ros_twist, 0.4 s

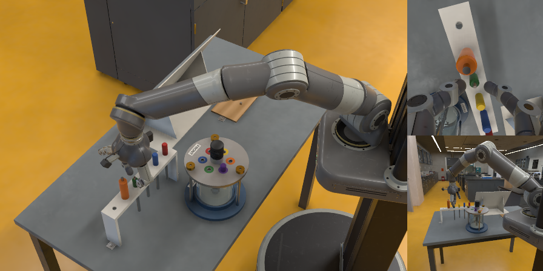R 682 243 191, 6 -5 -100, 78 -62 8, 29, tips 0 -27 176, 30 124 157, 0 25 178, -30 124 157. Base. Camera 291 1197 1431, 13 -67 -73, -98 -19 0

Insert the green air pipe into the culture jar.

twist: {linear: {x: 0.001, y: -0.001, z: -0.033}, angular: {x: 0.00, y: 0.00, z: 0.00}}
gripper: {position: 0.030}
thumb: {thumb_x: 0.000, thumb_y: 0.000, thumb_z: 0.000}
index: {index_x: 0.000, index_y: 0.000, index_z: 0.000}
middle: {middle_x: 0.000, middle_y: 0.000, middle_z: 0.000}
ring: {ring_x: 0.000, ring_y: 0.000, ring_z: 0.000}
cmd_vel: {linear: {x: 0.000, y: 0.000}, angular: {z: 0.000}}
